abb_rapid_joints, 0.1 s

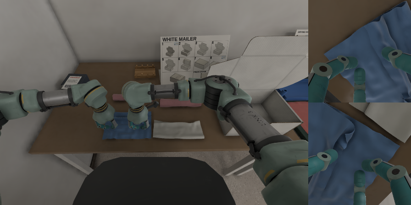R joints 75 3 -96 90 104 -100 -60, 440 72 42, 3 0 -100, -100 1 -3, 30, tips 0 -45 147, 10 6 147, -10 6 146. L joints 73 46 -93 112 -138 96 39, 441 218 43, 2 0 -100, 100 -1 2, 30, tips 0 45 147, 10 -6 147, -11 -6 146. Torso joints 394. Base. Head 0 50. Camera 103 2 624, 64 0 -77, 0 -100 0
T_ROB_R: MoveAbsJ [75.0,2.7,-96.1,89.5,104.0,-100.0,-60.1], vmax, fine, tool0;
T_ROB_R: g_MoveTo 29.6;
T_ROB_R: Set_thumb [0.0,-44.9,146.7];
T_ROB_R: Set_index [10.0,6.2,146.8];
T_ROB_R: Set_middle [-10.1,5.8,146.2];
T_ROB_L: MoveAbsJ [72.9,46.0,-93.2,112.4,-137.6,95.7,39.2], vmax, fine, tool0;
T_ROB_L: g_MoveTo 29.9;
T_ROB_L: Set_thumb [0.0,45.0,146.6];
T_ROB_L: Set_index [10.3,-5.8,146.6];
T_ROB_L: Set_middle [-10.5,-5.9,146.3];
Set_torso [394.2];
Set_base [0.0,0.0,0.0];
Set_head [0.1,50.0];

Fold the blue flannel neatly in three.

T_ROB_R: MoveAbsJ [74.9,3.1,-96.6,91.2,103.7,-99.8,-58.6], vmax, fine, tool0;
T_ROB_R: g_MoveTo 29.1;
T_ROB_R: Set_thumb [0.0,-44.8,146.7];
T_ROB_R: Set_index [10.5,6.0,146.2];
T_ROB_R: Set_middle [-10.1,5.7,146.3];
T_ROB_L: MoveAbsJ [72.3,46.5,-93.3,114.2,-138.7,95.6,40.8], vmax, fine, tool0;
T_ROB_L: Set_thumb [0.0,45.2,146.7];
T_ROB_L: Set_index [10.3,-5.7,146.7];
T_ROB_L: Set_middle [-10.4,-5.8,146.3];
Set_base [0.0,-0.1,0.0];
